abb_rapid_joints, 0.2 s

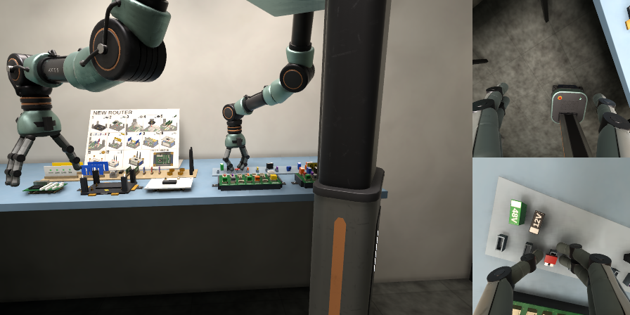R joints 4 23 64 20 -70 116, 403 -445 28, 0 -7 -100, -57 -82 6, 21, tips 0 -21 146, 12 16 145, -12 19 147. L joints 24 0 69 0 -93 90, 545 237 155, 0 0 -100, 0 -100 0, 126, tips 0 75 145, 12 -74 147, -12 -74 147. Torso joints 937. Base. Camera -186 606 334, 48 -85 -21, -87 -49 -1
T_ROB_R: MoveAbsJ [4.0,23.2,64.4,20.4,-69.9,115.9], vmax, fine, tool0;
T_ROB_R: g_MoveTo 21.3;
T_ROB_R: Set_thumb [0.0,-20.8,145.8];
T_ROB_R: Set_index [11.5,16.0,145.5];
T_ROB_R: Set_middle [-11.5,19.3,147.1];
T_ROB_L: MoveAbsJ [23.7,0.0,69.2,-0.1,-92.9,90.0], vmax, fine, tool0;
T_ROB_L: g_MoveTo 126.1;
T_ROB_L: Set_thumb [0.0,75.1,145.4];
T_ROB_L: Set_index [11.5,-74.1,146.5];
T_ROB_L: Set_middle [-11.5,-74.1,146.5];
Set_torso [936.9];
Set_base [0.0,0.0,0.0];

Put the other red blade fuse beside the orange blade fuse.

T_ROB_R: g_MoveTo 23.7;
T_ROB_R: Set_thumb [0.0,-20.5,145.8];
T_ROB_R: Set_index [11.5,19.0,146.2];
T_ROB_R: Set_middle [-11.5,20.0,147.0];
Set_base [0.0,0.1,0.0];
